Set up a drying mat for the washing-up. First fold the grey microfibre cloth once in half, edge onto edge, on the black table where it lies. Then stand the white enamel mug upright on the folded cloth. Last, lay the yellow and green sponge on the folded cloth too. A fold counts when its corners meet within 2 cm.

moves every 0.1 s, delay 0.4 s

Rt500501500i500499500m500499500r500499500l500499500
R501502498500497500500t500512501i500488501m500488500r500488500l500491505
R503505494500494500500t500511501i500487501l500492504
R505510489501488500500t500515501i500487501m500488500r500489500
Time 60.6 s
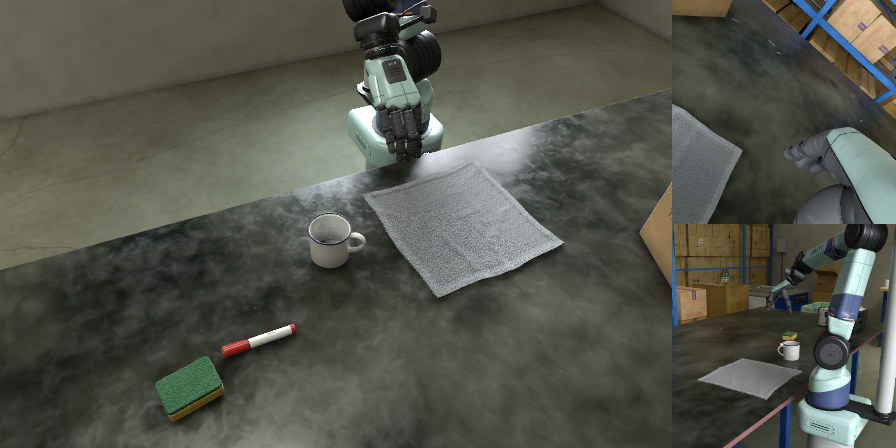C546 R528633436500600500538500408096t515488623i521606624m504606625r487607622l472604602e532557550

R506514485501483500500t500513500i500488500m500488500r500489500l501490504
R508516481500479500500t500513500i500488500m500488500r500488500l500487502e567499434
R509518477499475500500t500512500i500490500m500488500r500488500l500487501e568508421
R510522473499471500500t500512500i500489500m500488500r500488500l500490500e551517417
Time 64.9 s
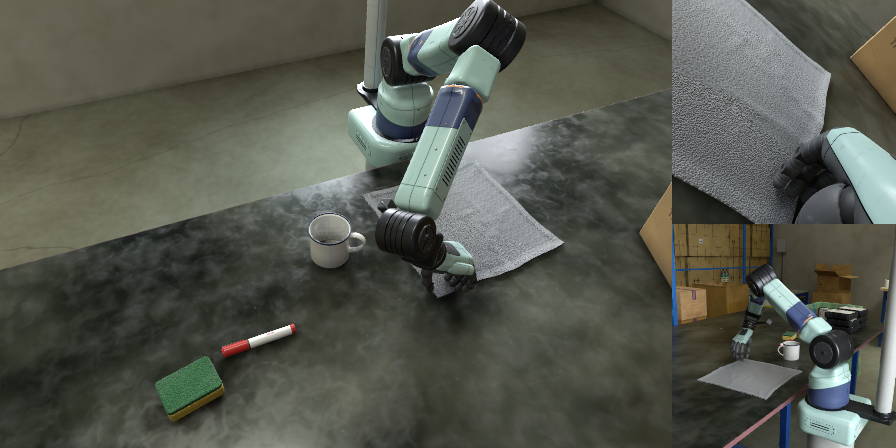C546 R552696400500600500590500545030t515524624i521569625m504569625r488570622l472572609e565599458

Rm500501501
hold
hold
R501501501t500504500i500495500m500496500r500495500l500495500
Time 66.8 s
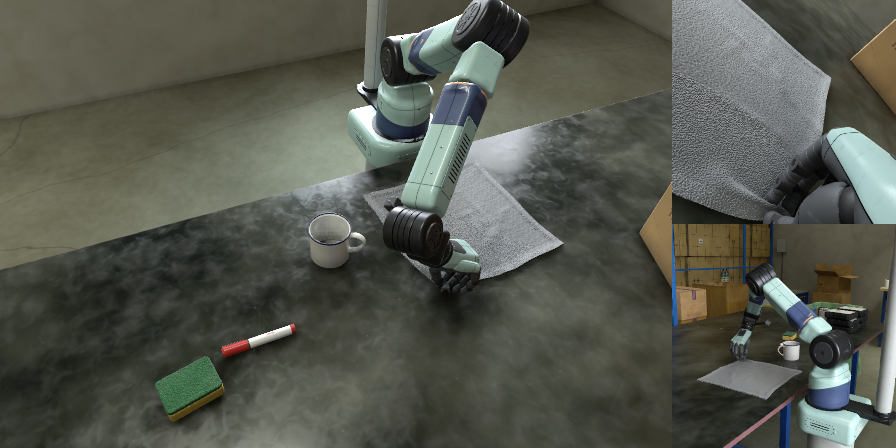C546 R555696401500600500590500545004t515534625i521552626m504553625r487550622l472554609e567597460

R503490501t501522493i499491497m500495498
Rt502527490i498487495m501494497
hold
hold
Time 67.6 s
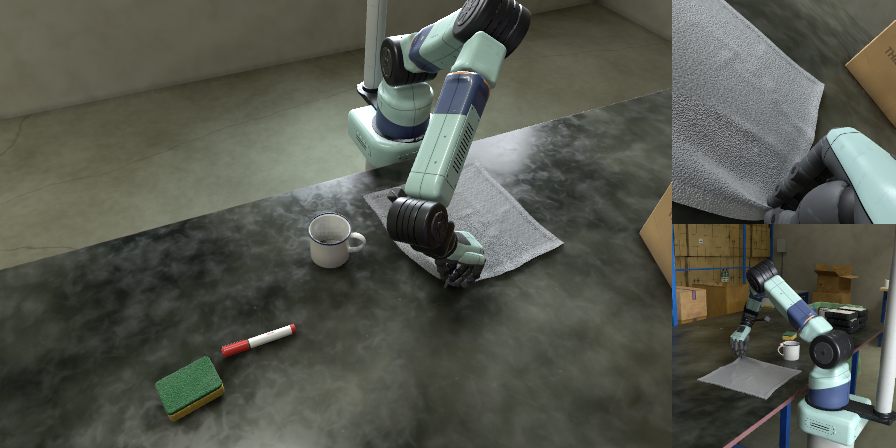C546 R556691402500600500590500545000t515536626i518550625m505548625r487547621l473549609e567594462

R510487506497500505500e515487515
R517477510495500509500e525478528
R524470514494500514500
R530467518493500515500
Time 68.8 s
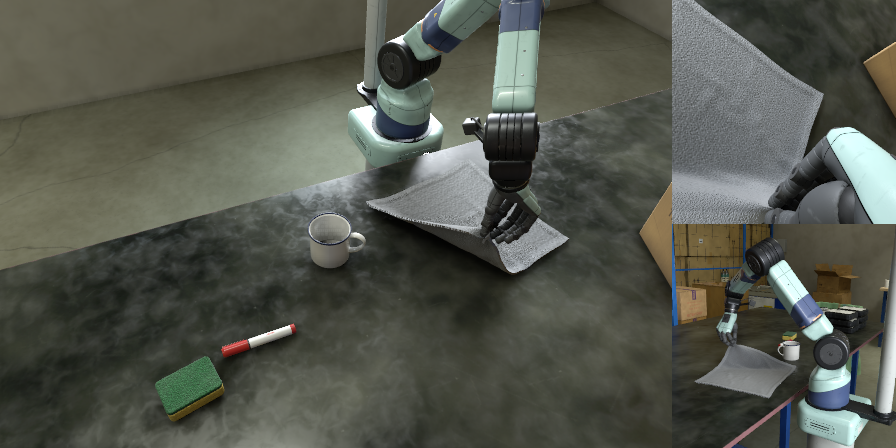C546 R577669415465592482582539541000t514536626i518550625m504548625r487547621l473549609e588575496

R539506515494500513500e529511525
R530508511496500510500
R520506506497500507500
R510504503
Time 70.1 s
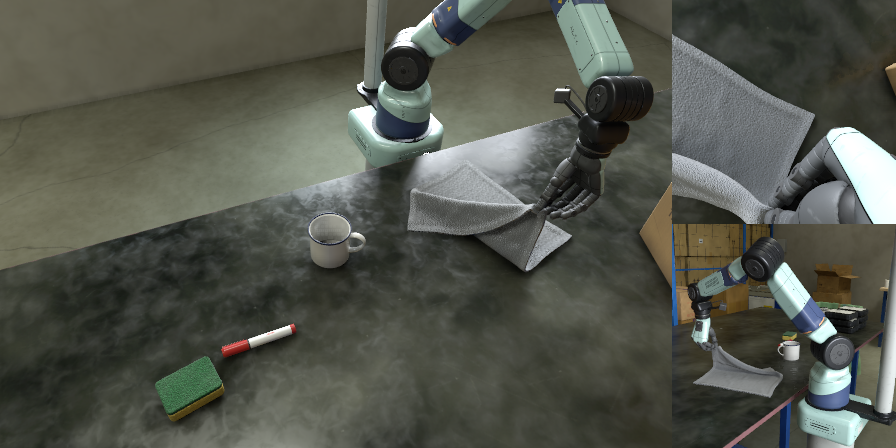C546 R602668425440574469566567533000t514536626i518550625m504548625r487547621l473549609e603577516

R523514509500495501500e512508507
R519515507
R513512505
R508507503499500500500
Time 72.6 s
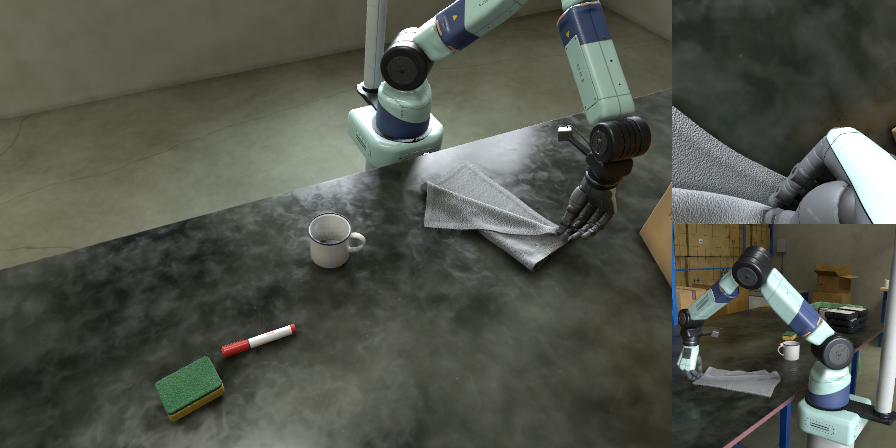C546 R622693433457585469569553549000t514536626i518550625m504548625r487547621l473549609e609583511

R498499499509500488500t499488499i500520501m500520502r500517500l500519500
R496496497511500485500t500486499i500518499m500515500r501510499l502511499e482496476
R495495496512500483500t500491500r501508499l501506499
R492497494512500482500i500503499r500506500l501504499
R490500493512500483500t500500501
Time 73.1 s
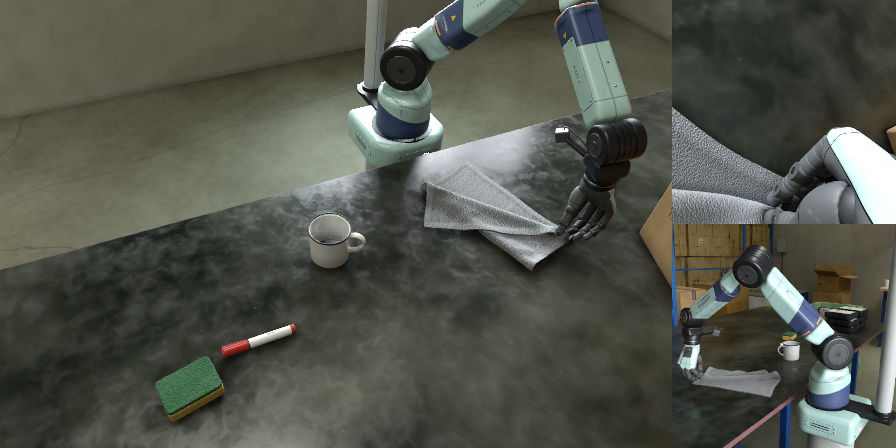C546 R622693434464590475573544552007t515535624i520556626m504558625r487558622l470561610e604582506

R489503492511500484500r500502500
R491505493509500486500
R498504499506500491500i500499500
R508503506
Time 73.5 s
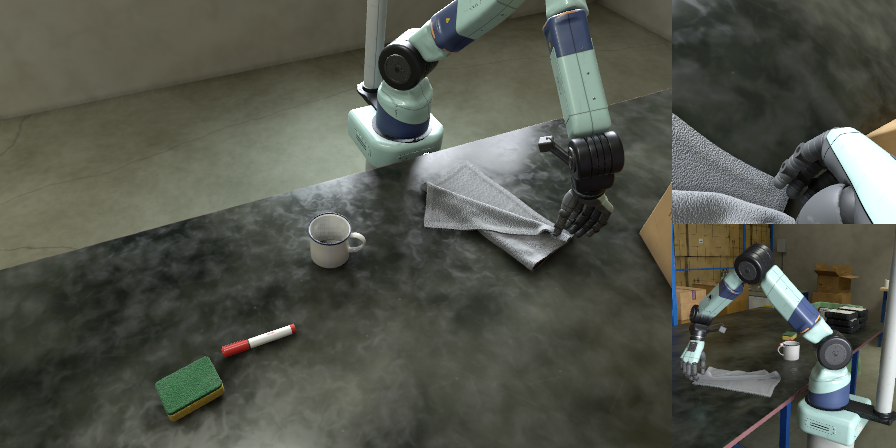C546 R621692432484598489580519557031t515524624i520570625m504569625r487569622l472571609e597581495

R514501510e506500506
R516500511e507499509
R515496511e505496510
R515493511e503495510
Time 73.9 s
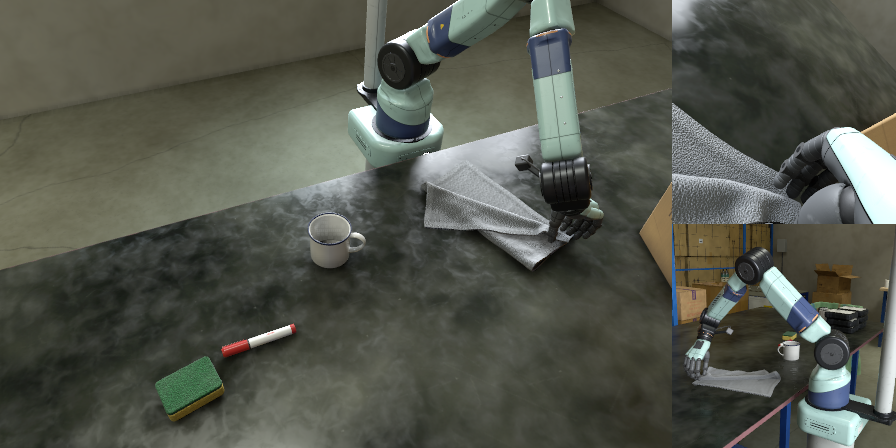C546 R619693431500600500581500558031t515524625i521569625m504569625r487570621l472572609e593583487

R514495510e503496509
R514500509
R512506509
R512507509
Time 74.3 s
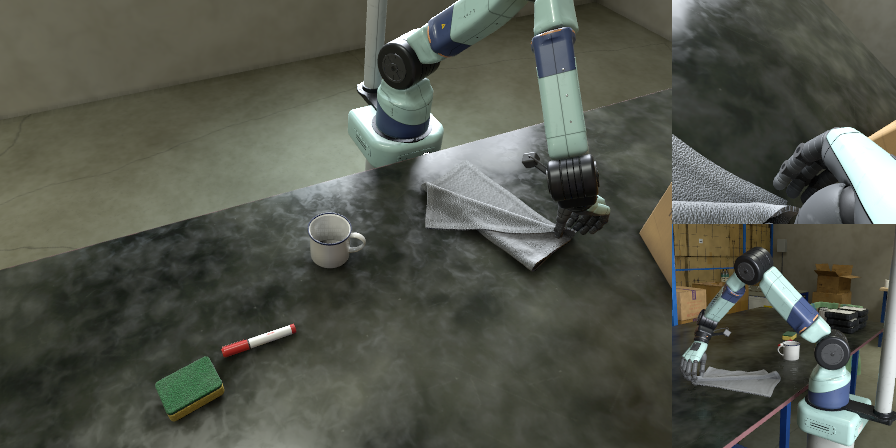C546 R625692435500600500581500558030t515524625i520569625m504569625r487570621l472572609e595582491

R509500507
R507489504499500502500
R502473501497500504500
R500463500496500506500e495483524
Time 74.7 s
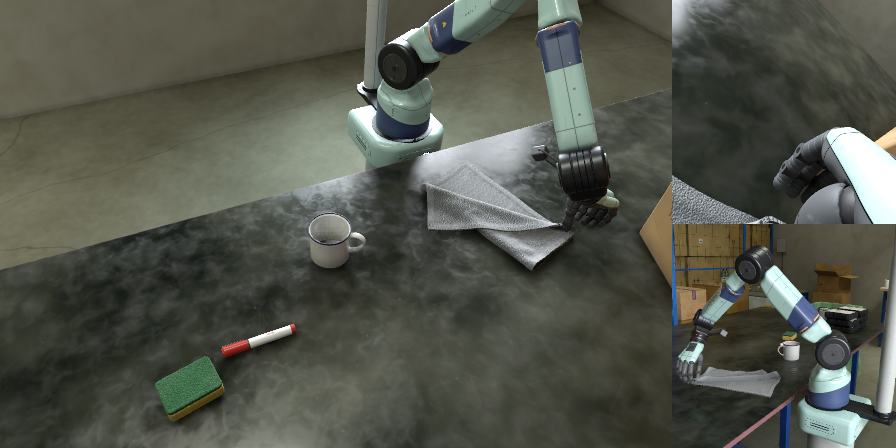C546 R630693439500600500581500558030t515524625i520569625m504569625r487570621l472572609e596582493

R499463499496500505500e495485522
R499473499497500504500
R499486499
hold
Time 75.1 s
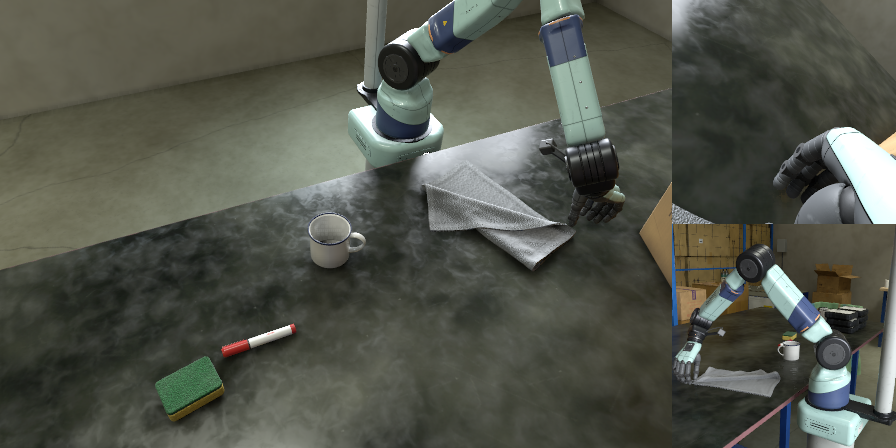C546 R632687440496600498581504558030t515524625i520569625m504569625r487570621l472572609e595578499

hold
hold
R493500499500498500500
R485499499500495500500
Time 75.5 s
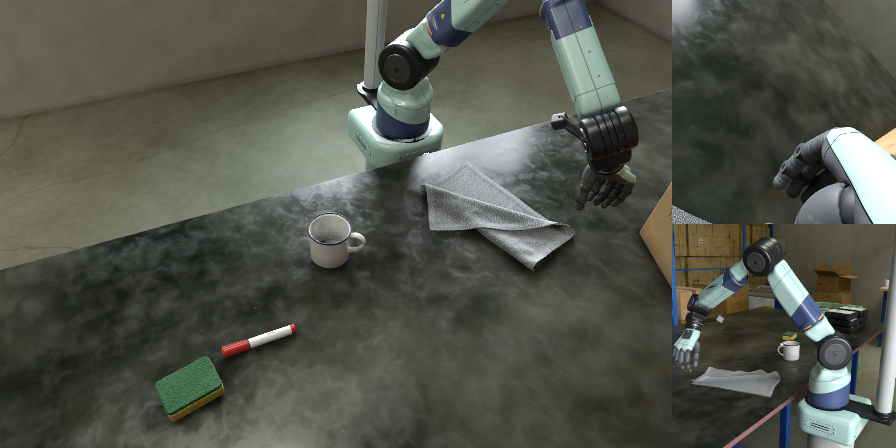C546 R632678440492599494581510558030t515524625i520569625m504569625r487570621l472572609e594575503

R472498498501491500500
R461497498502487499500
R450496497502483499500e487497490
R446495497502481499500e487498490
R444496497502481500500e487498489
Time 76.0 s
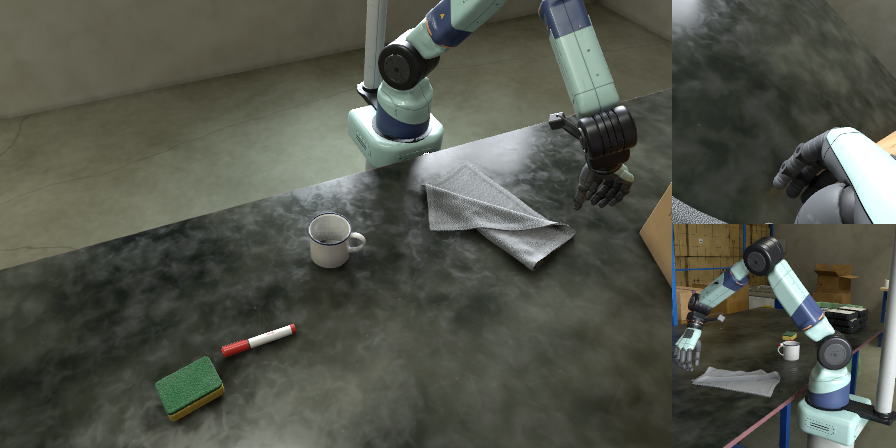C546 R628678440492599494578510561030t515524625i520569625m504569625r487570621l472572609e592575501

R443496497502481500500e486499488
R443496497502481499500e487499488
R444495497502481499500e487500488
R444495496503481500500e485500488
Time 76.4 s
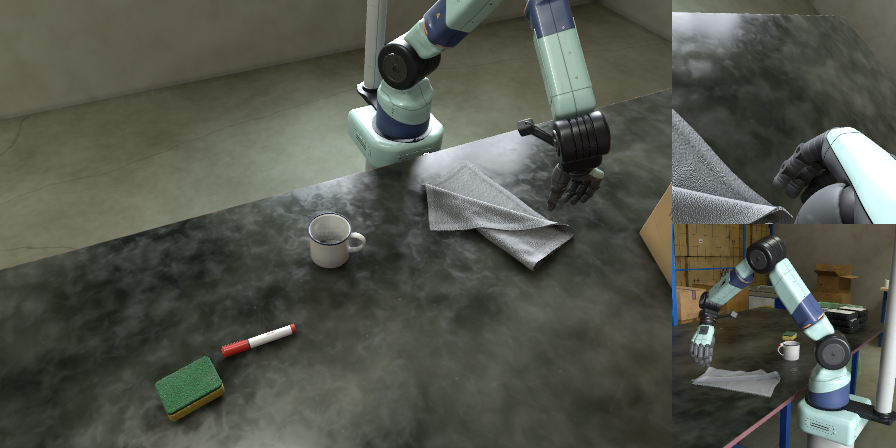C546 R610676439495600495563507577030t515524625i520569625m504569625r487570621l472572609e587573497

R445496497503481500500e476497487
R448496497502482500500e469494488
R452496497502483500500e465493490
R455497497502485500500e453492490
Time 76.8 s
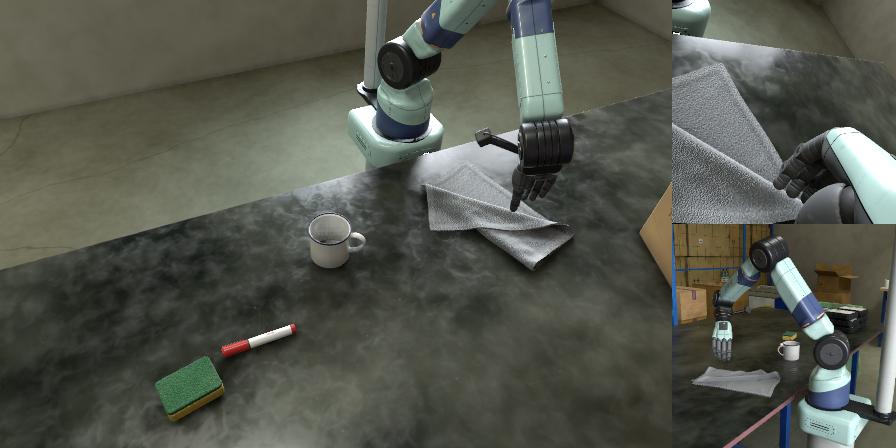C546 R588674437498600496542505591030t515524625i520569625m504569625r487570621l472572609e581573493

R457497497502485500500e440492490
R460496497501487499500e436494492
R470496497500489499500e449497495
R480498498500493500500e465499498
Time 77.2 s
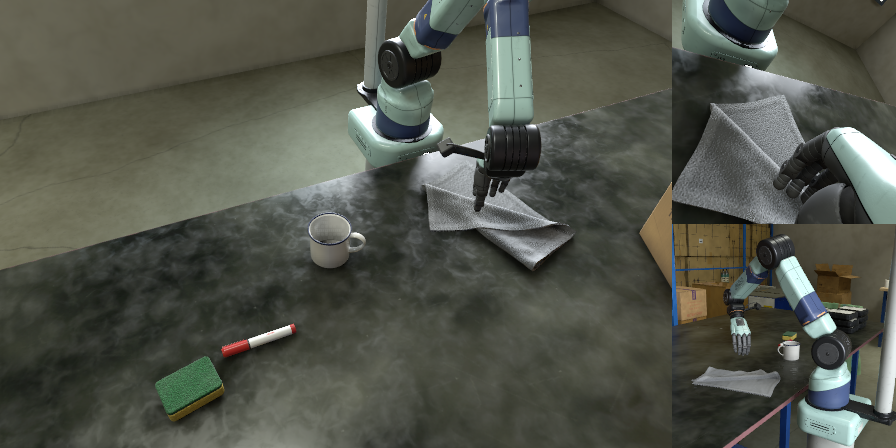C546 R569673436499600499520502598030t515524625i520569625m504569625r487570621l472572609e567570489

R491499499
hold
R500500500
hold
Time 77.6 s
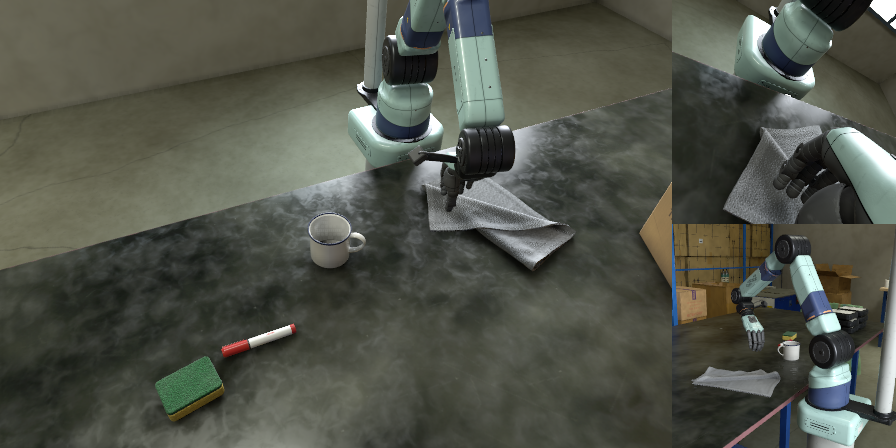C546 R555672435500600500504500600030t515524625i520569625m504569625r487570621l472572609e547569486

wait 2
R501505503
R502511506
R504521511
R506529515e492504493
R506533515e490506491
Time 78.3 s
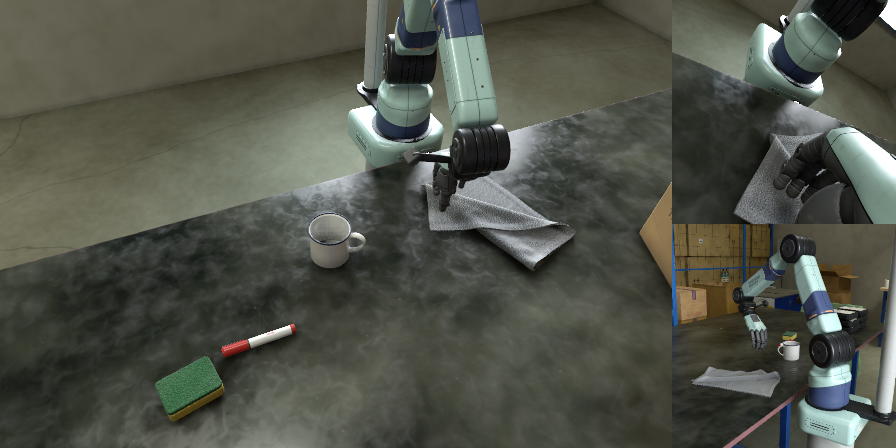C546 R553672435500600500502500600030t515524625i520569625m504569625r487570621l472572609e546569486

R505532513
R504529509500499499500e494508488
R502525506e490509487
R500520502e488509488
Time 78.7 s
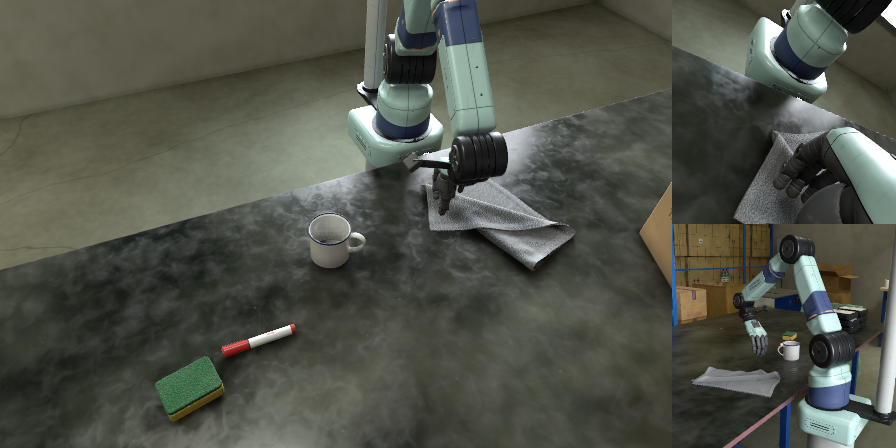C546 R555680439500600500502500600030t515524625i520569625m504569625r487570621l472572609e544570484

R500515501e490508490
R500509500e494505494
Re497502498
R500500500
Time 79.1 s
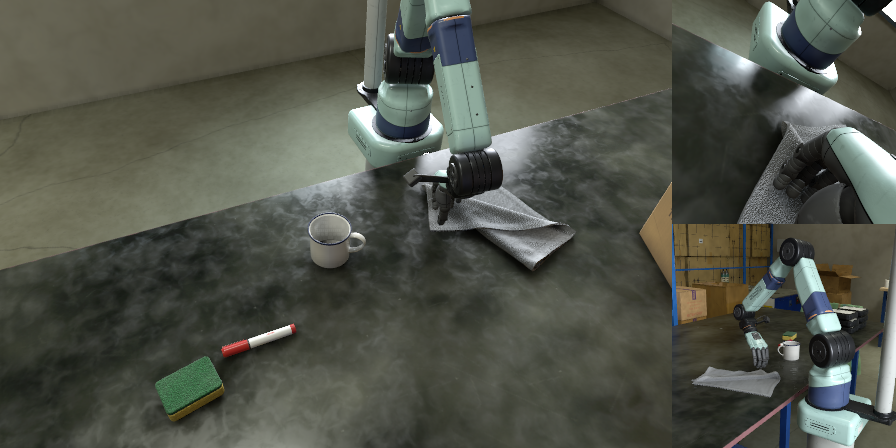C546 R556691443500600500501500600030t515524625i520569625m504569625r487570621l472572609e541574479

hold
hold
R500501500
R500503500
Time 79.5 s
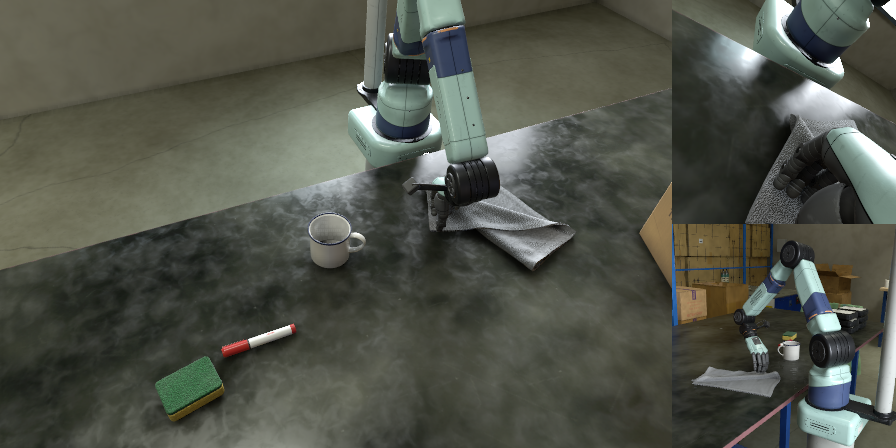C546 R556694443500600500501500600030t515524625i520569625m504569625r487570621l472572609e539575478

R500505500
R500506500
R500506500
R500506500
R500500500
Ri501501501m500501501
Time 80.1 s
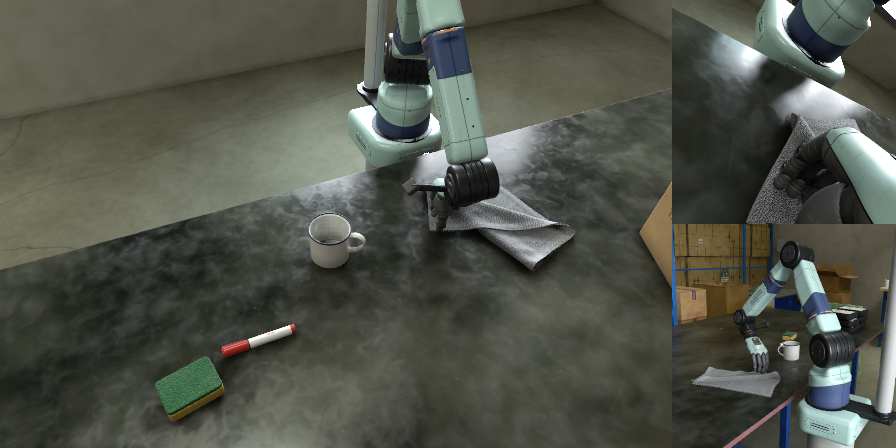C546 R556695443500600500501500600030t515524625i520569625m504569625r487570621l472572609e539575477

Rt501500499
hold
hold
hold
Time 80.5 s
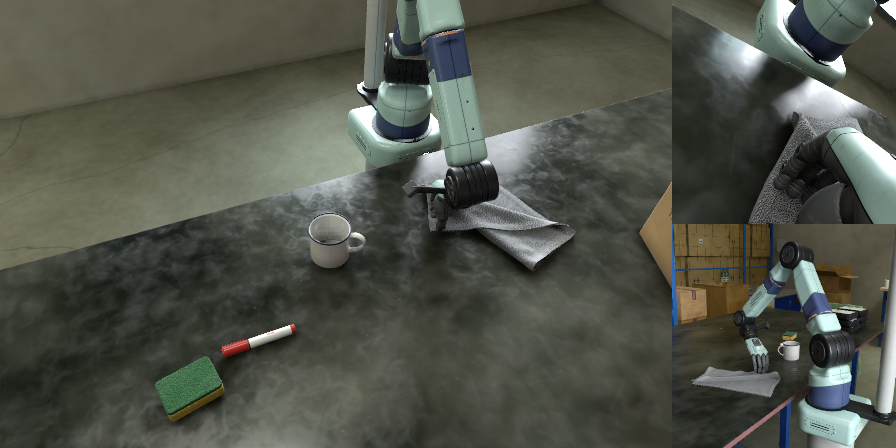C546 R556695443500600500501500600030t515524625i520569625m504569625r487570621l472572609e539575477

R499501501t500503501i500495500m500496501r500495500l500495500
R499501503i500494500
R500501503t500504501i500494500m500495500r500495500l500495500
R500501503t500505500i500494500m500494500r500495500l500495500
R500501503t500506500i500494500m500495500r500495500
R500501504t500506500i500494500m500495500r500495500l500496500
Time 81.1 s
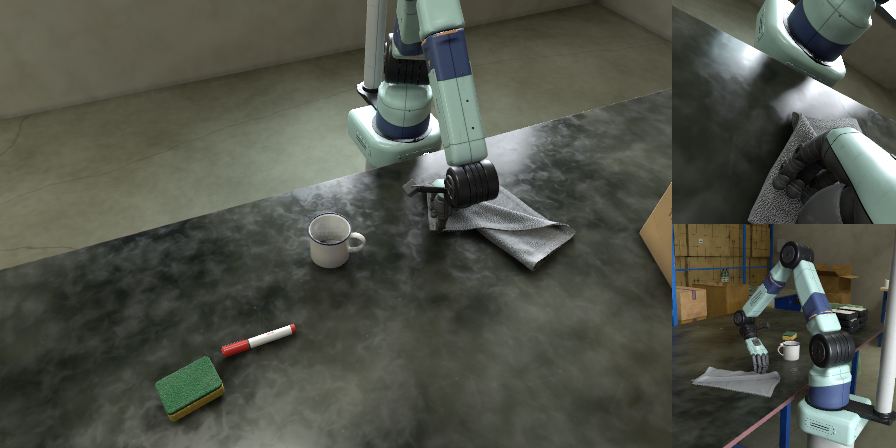C546 R556696443500600500501500600027t515525624i521567626m504567625r487567622l472570609e539575477

R500501504t500506500i500494500m500495500r500495500l500496500
R500501503t500506500i500494500m500495500r500495500l500496500
R500501503t500506499i500494499m500495500r500495500l500496500
R500501503t500506499i500493499m500495500r500495500l500496500
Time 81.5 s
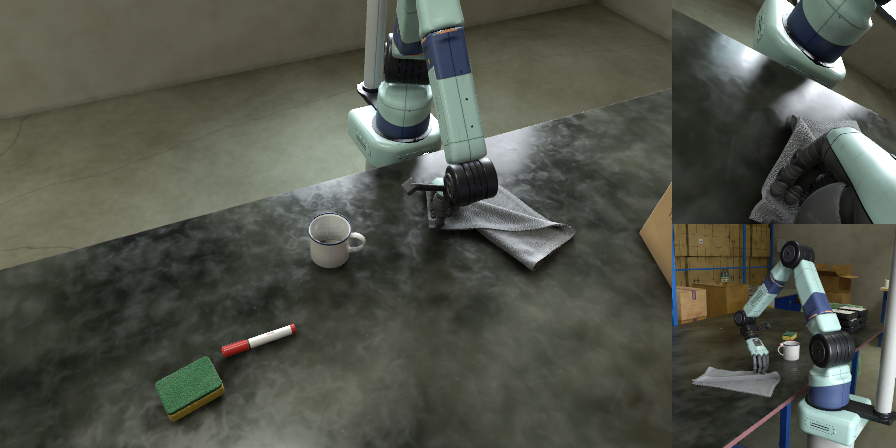C546 R556696444500600500501500600014t515531625i521559626m504560625r487561622l472564609e539575478

Rt500507499m500495500r500495500l500496500
R500500501t500502499i500494498m500495500r500495500l500496500
R500497501i500498499m500495500r500495500l501495500
R500493502t500508498i500496499m500499499r500495500l501493500
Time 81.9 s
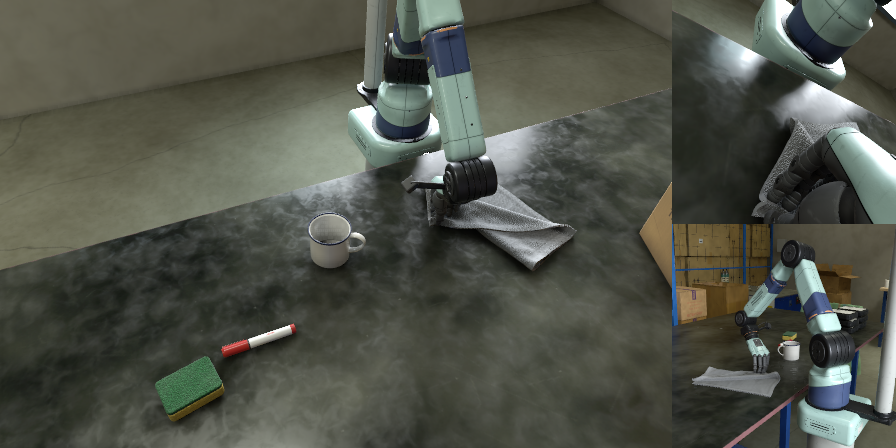C546 R556695446500600500501500600003t515536625i521553626m504554625r487555622l472559609e539574479

R500489503t501516495i499492497m500498498
R500487504t502523492i498488495m500497497
R501490503t502525491i498487495m501495497
hold
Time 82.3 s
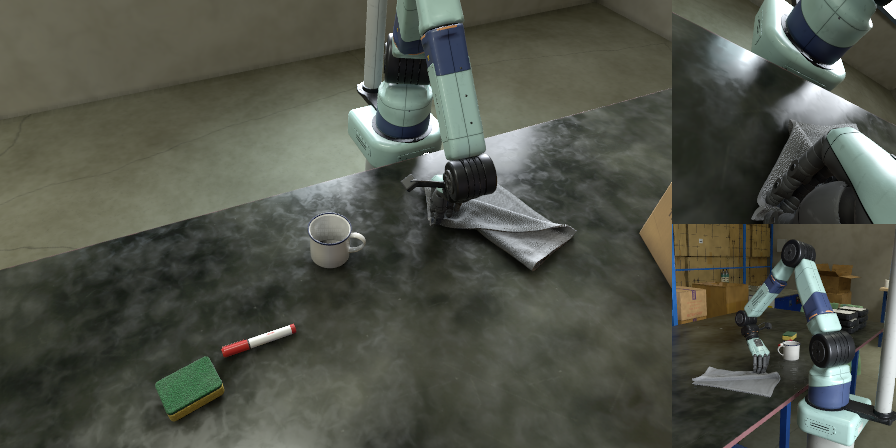C546 R556695446500600500501500600002t515534625i521551626m504550626r487549622l472554609e539573480

R500499500
hold
hold
Ri499486494
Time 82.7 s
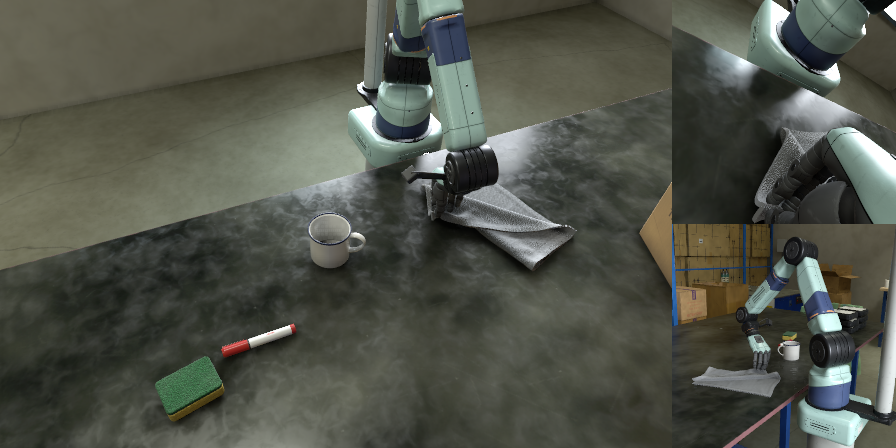C546 R557691447500600500501500600000t515537625i521552626m504551625r487547622l473549609e539571483

hold
hold
R502498502499502501500
R503494504498504501500i495487495
R506487509495509502500
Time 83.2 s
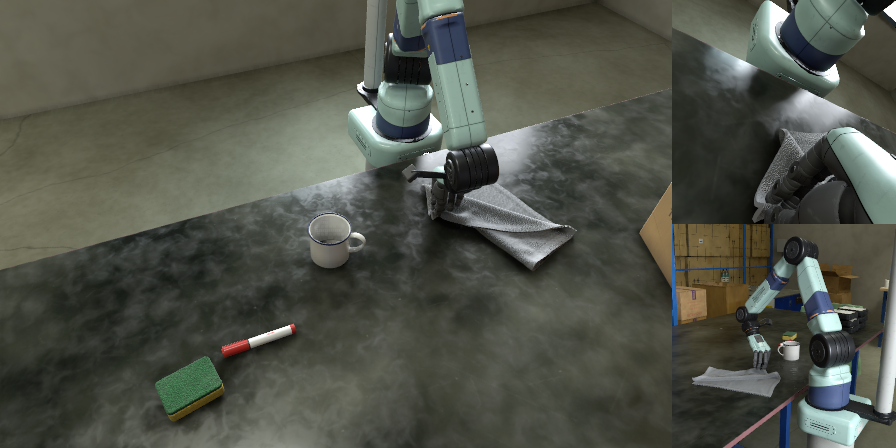C546 R556691447500600500501500600000t516538625i524551626m505551625r487547622l473549609e539571483

R509481513492513502500
R512477517490516502500i498486495
R513475517489517502500
R513475518488517503500
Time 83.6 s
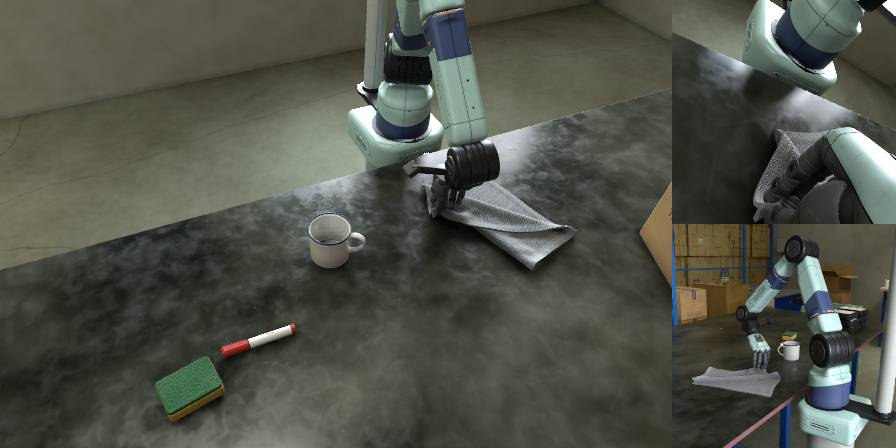C546 R557689449499600497507503600000t515538625i521551626m505551625r487547622l473549609e540569486

R514475518488517503500
R514478519489517504500
R515481519489517505500m500495498
R516485520489517506500
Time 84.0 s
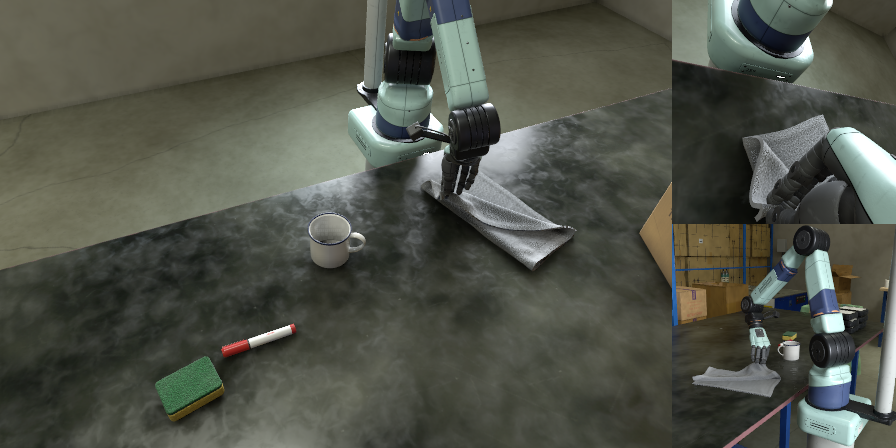C546 R562679455493598483527518595000t514538625i520552626m505551625r487547622l473549609e542560504

R516488521489516507500
R516490521489516507500
R517491521489516507500
R517496522489516508500
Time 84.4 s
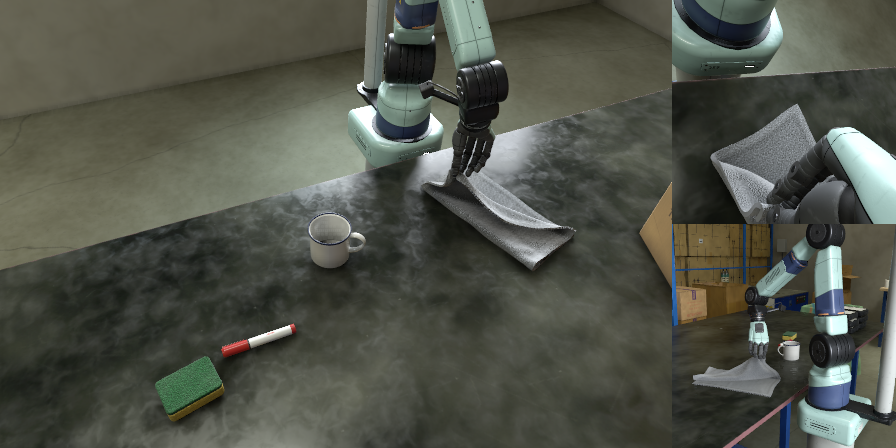C546 R567672462482594471546534582000t514538625i520552626m504551625r487547622l473549609e545556523

R517503524489515509500
R516510526490515510500
R516515527491514510500
R513514522493512508500
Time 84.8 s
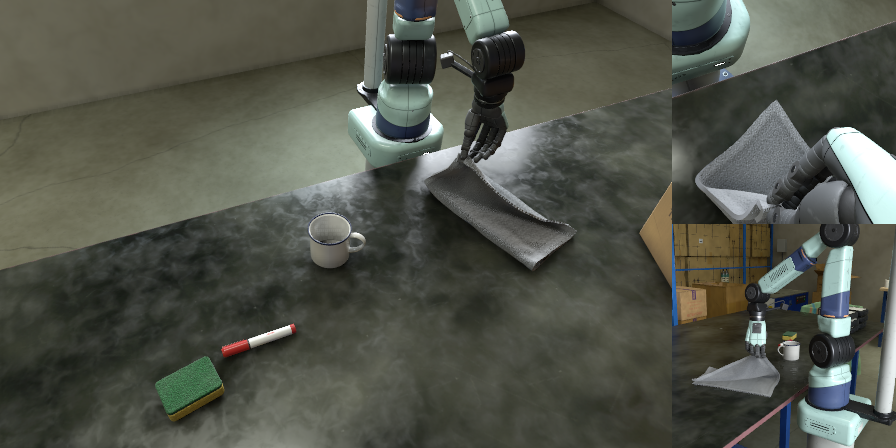C546 R573668470466587463557550565000t514538625i520551626m504551625r487547622l473549609e545555539

R509511516495508505500
R505506509497505502500
hold
hold
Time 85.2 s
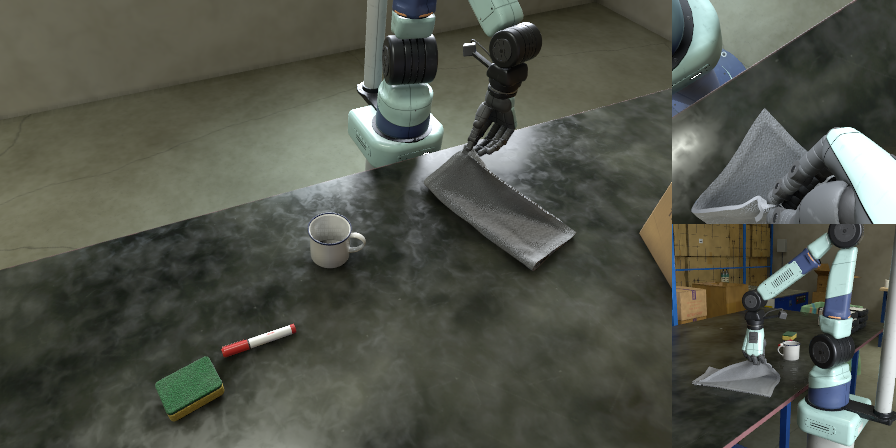C546 R578672479448576461560565547000t514538625i520551626m504551625r487547622l473549609e545555541

hold
hold
hold
hold
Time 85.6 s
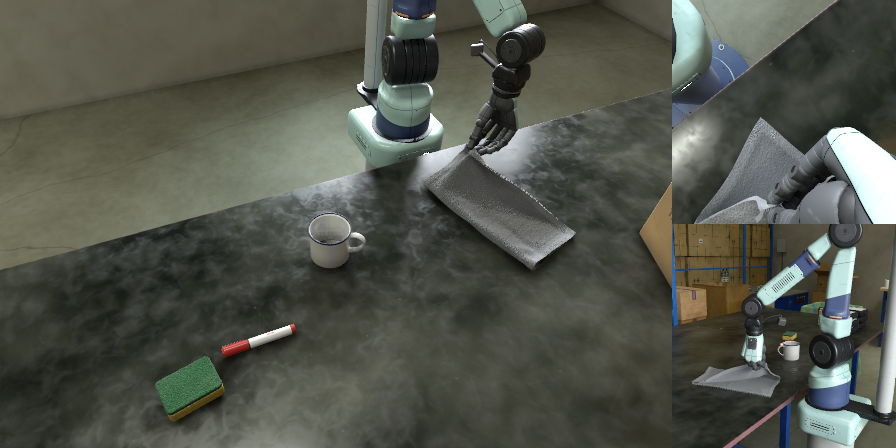C546 R579674481445574461561567543000t514538625i520551626m504551625r487547622l473549609e544555541

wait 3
R500501501
R501505504
R503511509501500501500
R504518514
R505522516501500499500
R504523515502500497500
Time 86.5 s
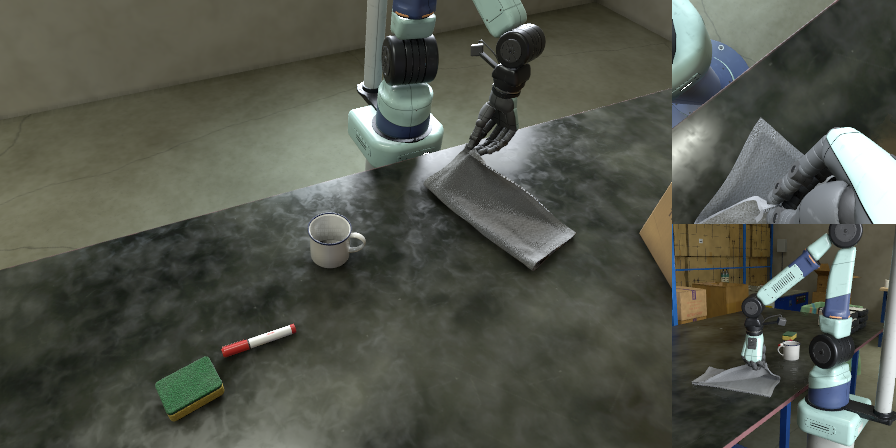C546 R579674481445574461561567543000t514538625i520551626m504551625r487547622l473549609e545555540

R503523513503500495500
R501523510505500493500
R500522508506500491500
R500518505505500492500
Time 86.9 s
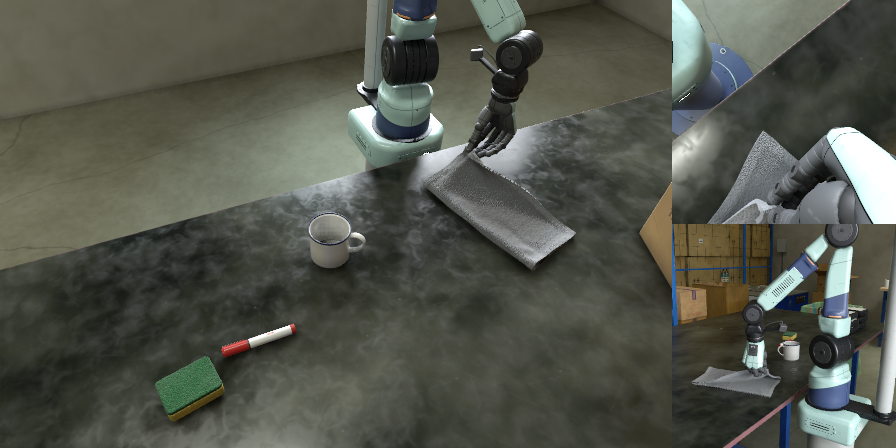C546 R581681487445575462561566544000t514538625i520551626m504551625r487546622l473549609e546555534

R500514504504500493500
R500508502
R500503501
hold
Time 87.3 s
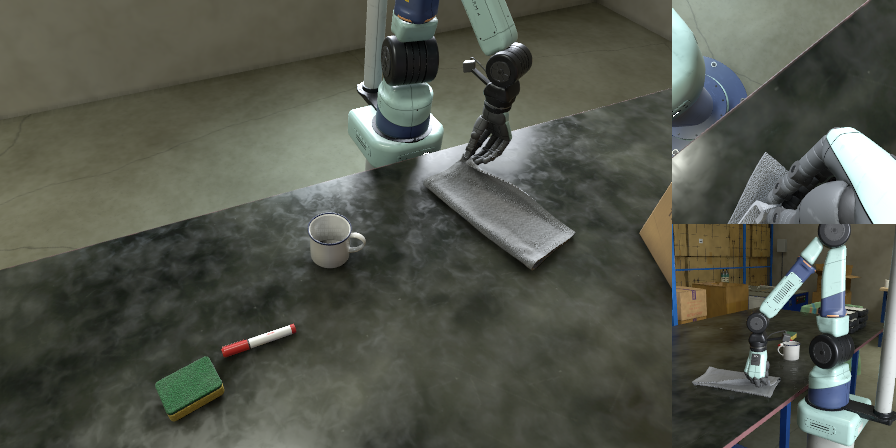C546 R581690490453582467566558548000t514538625i520552626m504551625r487546622l473549609e547555528

hold
hold
R500500500502500498500t503520492i500489495m500497498r500502500l499502501
R499500500504500495500t502507497i501500499m500505500r500507500l499508501
